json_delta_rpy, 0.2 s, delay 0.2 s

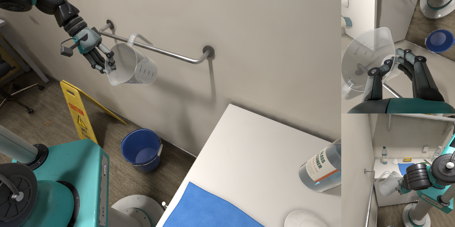R 221 366 231, 39 -32 -86, -80 35 -49, 0, tips 0 -9 122, 19 3 122, 0 4 123, -19 4 123. Camera 354 -131 570, 4 61 -79, 98 -19 -10

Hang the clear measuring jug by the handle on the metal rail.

{"arm": {"position": {"x": 17.9, "y": 18.4, "z": -24.7}, "rotation": {"roll": -0.4, "pitch": -0.2, "yaw": 0.2}}}
